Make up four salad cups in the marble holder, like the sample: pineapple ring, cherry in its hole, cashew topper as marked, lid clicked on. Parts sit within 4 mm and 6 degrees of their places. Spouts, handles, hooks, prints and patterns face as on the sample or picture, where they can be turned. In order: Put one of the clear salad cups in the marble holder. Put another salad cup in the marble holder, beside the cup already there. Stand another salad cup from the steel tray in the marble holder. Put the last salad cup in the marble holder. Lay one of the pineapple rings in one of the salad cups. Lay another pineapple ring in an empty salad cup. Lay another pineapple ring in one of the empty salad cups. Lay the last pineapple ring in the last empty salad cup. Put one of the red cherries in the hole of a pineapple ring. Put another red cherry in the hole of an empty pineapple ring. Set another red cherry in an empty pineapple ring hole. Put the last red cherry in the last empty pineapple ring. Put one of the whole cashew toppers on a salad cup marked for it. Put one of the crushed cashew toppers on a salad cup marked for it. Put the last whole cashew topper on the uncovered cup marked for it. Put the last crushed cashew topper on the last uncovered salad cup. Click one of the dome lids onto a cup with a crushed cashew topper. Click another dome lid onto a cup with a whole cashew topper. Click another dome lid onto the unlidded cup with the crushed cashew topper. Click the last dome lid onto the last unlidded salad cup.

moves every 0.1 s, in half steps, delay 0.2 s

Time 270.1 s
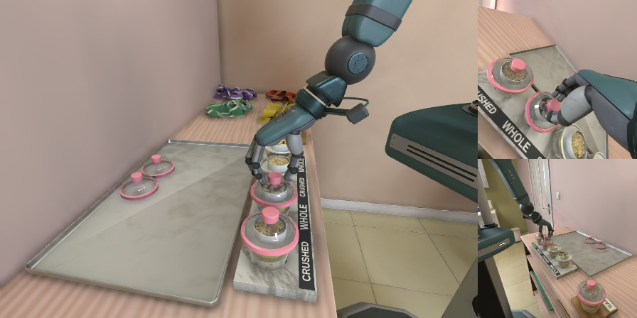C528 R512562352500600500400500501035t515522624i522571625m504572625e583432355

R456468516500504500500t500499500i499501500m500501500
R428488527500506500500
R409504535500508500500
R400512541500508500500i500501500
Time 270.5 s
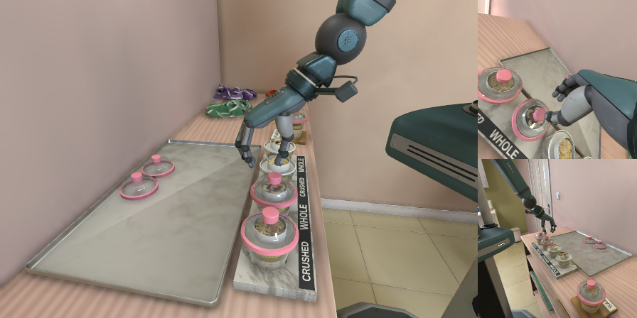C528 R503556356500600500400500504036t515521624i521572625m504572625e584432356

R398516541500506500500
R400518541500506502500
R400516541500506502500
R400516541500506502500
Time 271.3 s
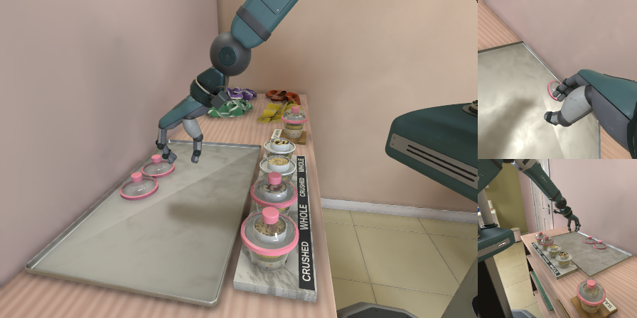C528 R458563373501600500401501514037t515521624i521573626m504572625e555454363

R402518540500504502500
R407524537
R420530531500502502500
R449530520
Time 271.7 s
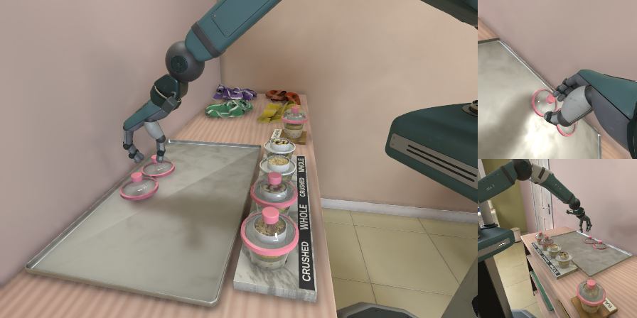C528 R437567381501600500401501516037t515521624i521573626m504572625e542473367

R476526511
R492516503
R498508500
hold
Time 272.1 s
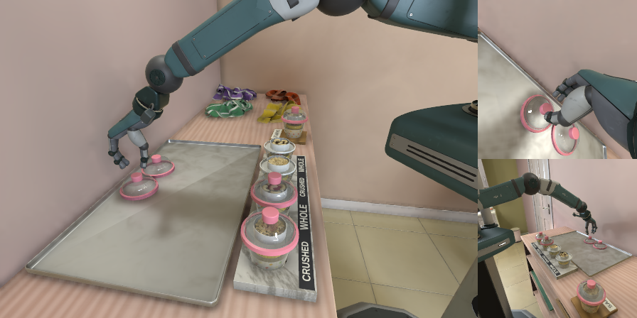C528 R430572384501600500401501517037t515521624i521573626m504572625e538484369

hold
hold
R502510502
R502522502
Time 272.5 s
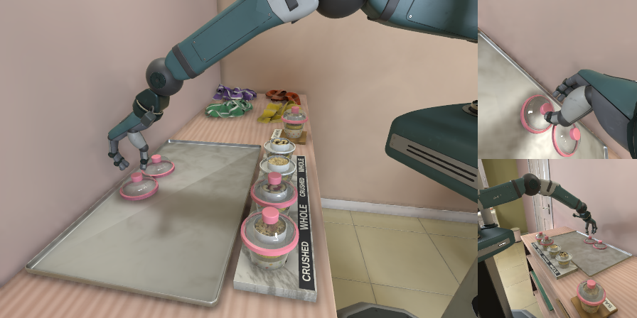C528 R430573384500600500401500517037t515521624i521573626m504572625e538484369

R500524500
R500520500
R502520500
R502518500
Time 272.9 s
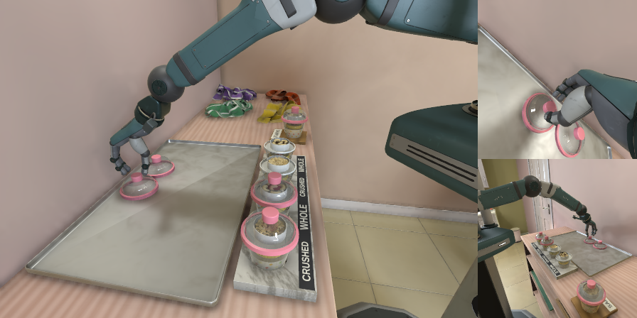C528 R430578384500600500401500517037t515521624i521573626m504572625e537487369

R500510500
hold
hold
Rt500505500i500495500m500495500
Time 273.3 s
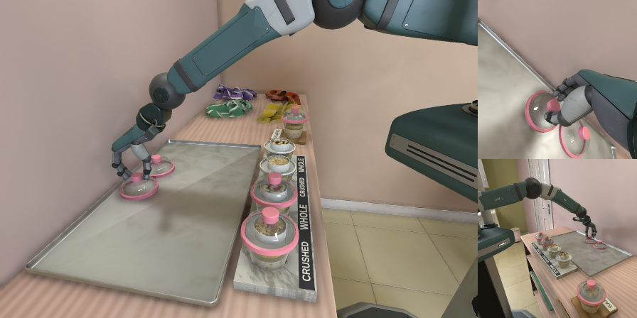C528 R430580384500600500401500517037t515521624i521573626m504572625e537488369

hold
Ri500494500m500495500
Rt500504500i500494500m500495500
Ri500494500m500495500
Rt500503500i500494500m500495500
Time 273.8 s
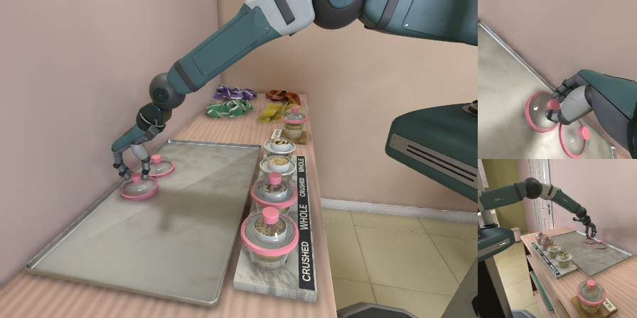C528 R430580384500600500401500517025t515526624i521566626m504566625e537488369

Rt501500500i500498500m500499500
Rt501506499i500497499
Rt501512497i500494497m500498498
Rt501514496i500492497m500497498
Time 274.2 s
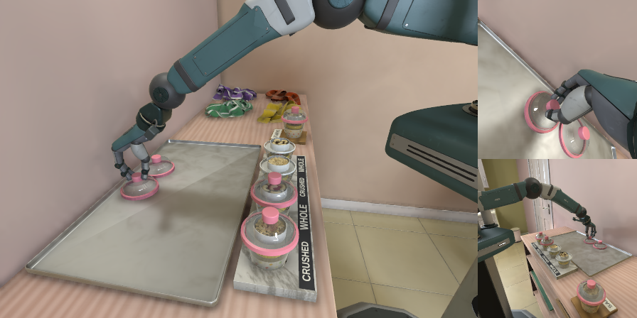C528 R430580384500600500401500517022t515526624i521563626m504564626e537488369

R500498500t500508498i500494498m500498499
R500488500
R500476500
R500460502
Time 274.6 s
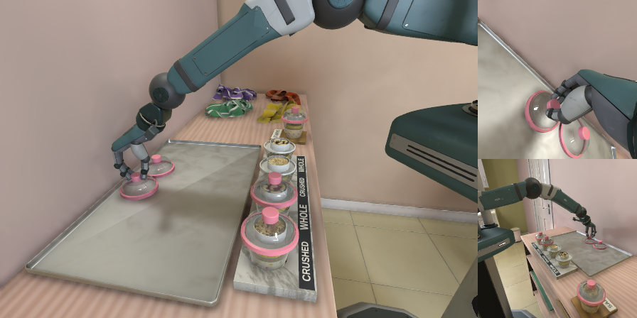C528 R430579384500600500401500517021t515528624i522563625m504564625e537488369

R502448502
R502450500
R500462500
R500480500
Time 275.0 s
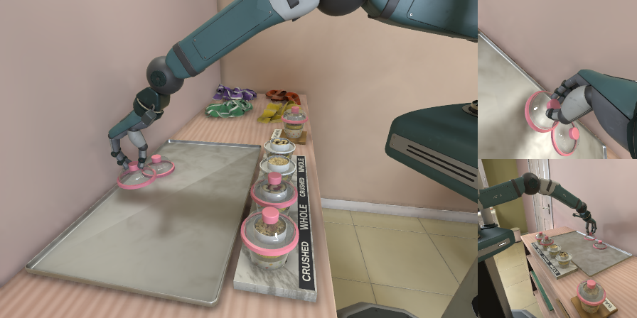C528 R430570384500600500401500517021t515528624i522563625m504564625e539482369

R500494500
R500498500
hold
R504498499
R518496501
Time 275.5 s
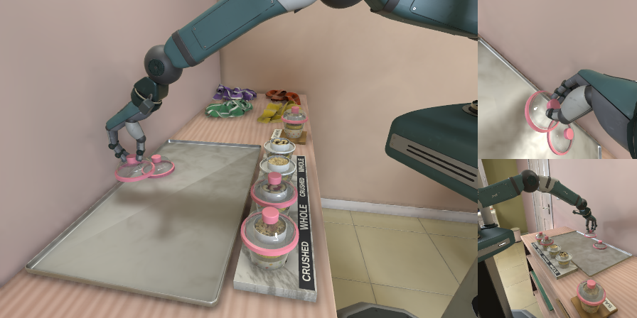C528 R430567384500600500401500517021t515528624i522563625m504564625e539481369

R538490499500502500500
R565486498
R587484496500502500500
R599484496500502500500
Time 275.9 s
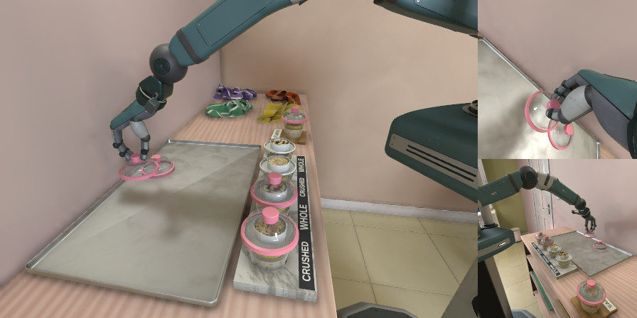C528 R436566384500600500402500518021t515528624i522563625m504564625e544471368

R603484495t501509498i499493498m500497499
R601484496500502498500t501511497
R601484496500504498500t501512497i499492498m500496499
R603484497500504498500
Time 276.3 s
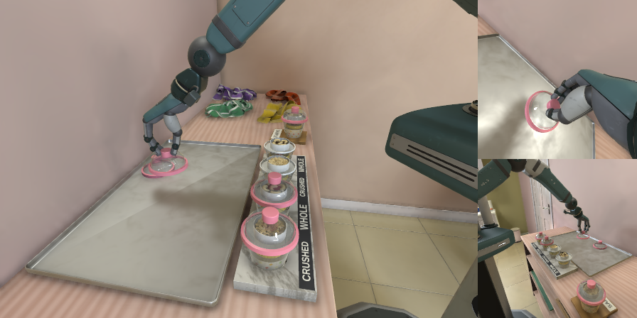C528 R457562383499600500402499519020t515528624i521563625m504564625e556453367

R603484497500504498500
R601484496500504498500
R601484496500504498500
R601484496500504498500
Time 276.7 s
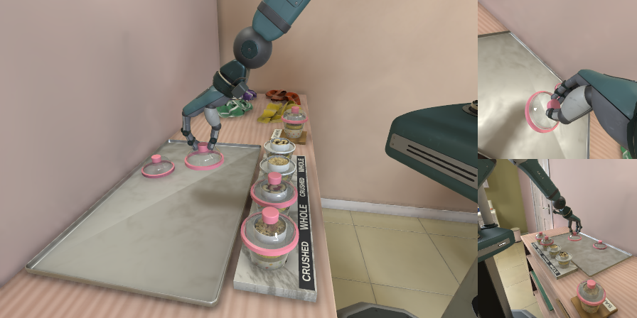C528 R480559382499600500402499522020t515529624i521562625m504564625e570441366

R601484498500504498500
R595486499500504498500
R587488498500504498500
R577494498500504498500
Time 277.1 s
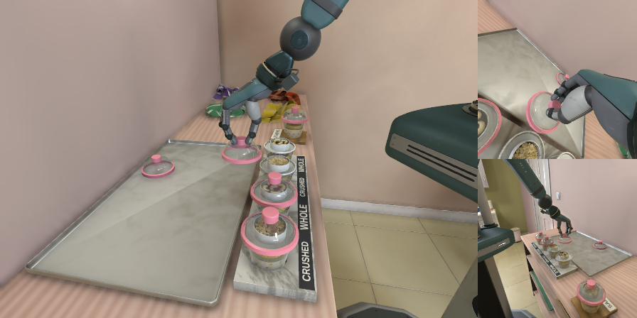C528 R502555381499600500403499525018t515529624i521561625m504564625e585432364

R563504499500504498500
R538520499
R518532501t500507498i500498499m501496498
R506534501
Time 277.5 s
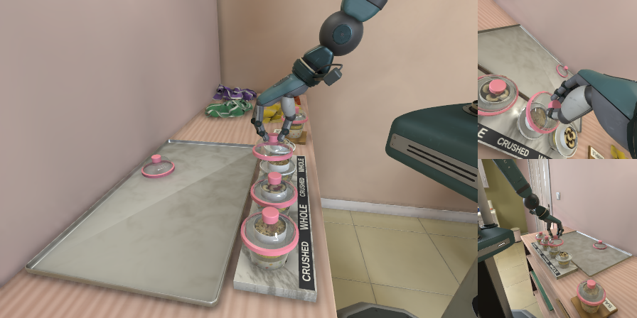C528 R517555380499600500404499528018t515529624i521561625m504564625e592429362

R500528502
R500522502
R500520500
hold
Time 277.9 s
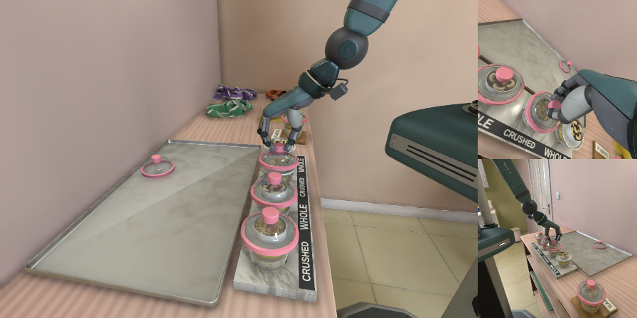C528 R519562380500600500404500528019t515529624i521561625m504565625e586432364

hold
R502502502t499508498i499496499
Rt499507499i500497500
Rt499508498i500496499
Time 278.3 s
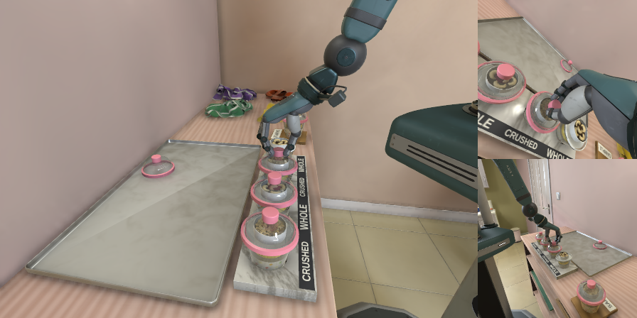C528 R518564380500600500404500528019t515529624i521561625m504565625e585432365

R502508502t499509498m500495499
R502516502t500511497i499495498m500494498
R502522502t499511497
R502526502t500511497i499494498m500496499
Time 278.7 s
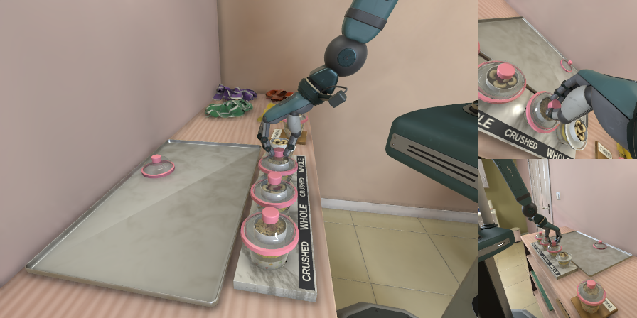C528 R518564380500600500404499528019t516529624i521561625m504564625e584432365

R505526503
hold
R503516504
R503506504
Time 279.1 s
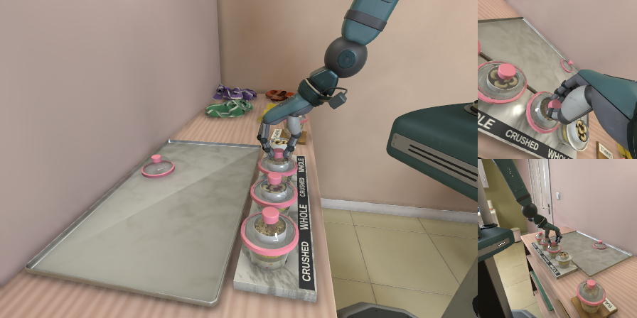C528 R518564380499600500404499528019t516529623i521561625m504564625e584433365

R503494504
R503486504
R500488502t500508498i500495499
R500494502t500506499i500496499m500496499
